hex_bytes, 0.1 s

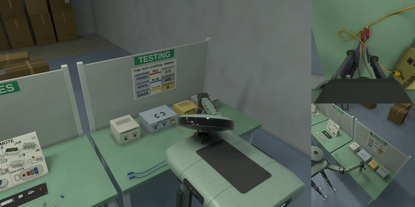R 344 1067 1513, 0 100 1, -68 -1 74, 18. Base. Camera 1966, -1 50 87, 100 2 0

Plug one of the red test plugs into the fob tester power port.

8407F28537AB800800D95800800800
